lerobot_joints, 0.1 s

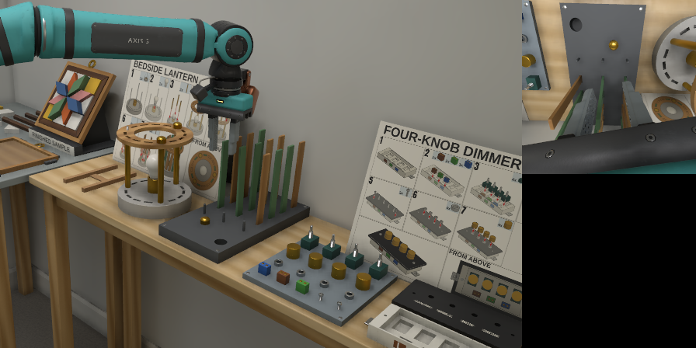R joints 36 11 82 0 87 -40, 637 -415 203, -1 0 -100, -7 100 0, 36. Camera -410 -1043 619, 83 42 -36, 47 -88 7
{"j1.pos": 35.7, "j2.pos": 10.9, "j3.pos": 82.2, "j4.pos": -0.2, "j5.pos": 86.8, "j6.pos": -39.8, "grip.pos": 33}

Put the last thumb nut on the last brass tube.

{"j1.pos": 35.8, "j2.pos": 10.2, "j3.pos": 83.9, "j4.pos": -0.2, "j5.pos": 85.9, "j6.pos": -51.4, "grip.pos": 33}
